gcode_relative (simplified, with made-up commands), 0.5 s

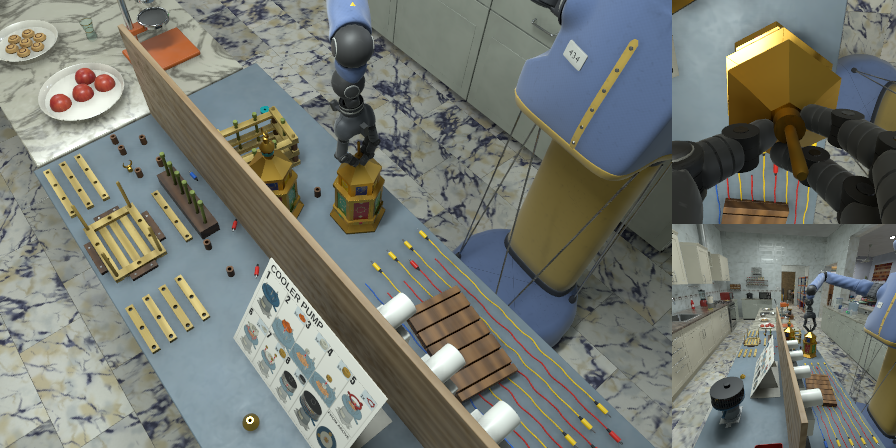R 609 -261 1068, -11 6 -99, -99 -8 11, 5, tips 0 -16 176, 15 21 178, -15 0 174. Base. Camera 1185 537 2202, -30 -47 -83, -85 53 0

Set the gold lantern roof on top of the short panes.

G91 G1 X0.0 Y0.1 Z-1.0 A0.0 B0.0 C0.0 S41.8
M100 (thumb) 0.0 -38.1 12.0
M100 (index) 0.0 32.9 10.7
M100 (middle) 0.0 34.4 10.2
